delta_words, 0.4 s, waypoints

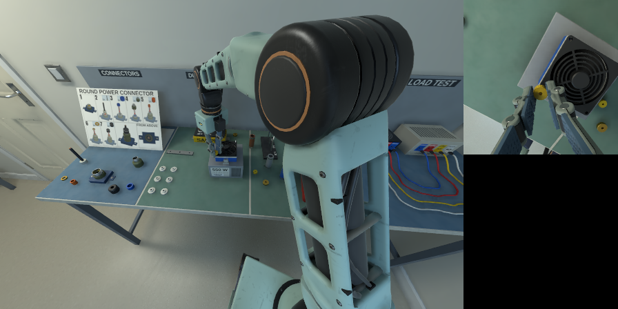R -66 441 446, -1 100 0, 74 0 68, 19. Camera 590, 0 72 69, 100 0 0

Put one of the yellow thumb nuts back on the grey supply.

R up 1 near 1 ccw 27 open 15
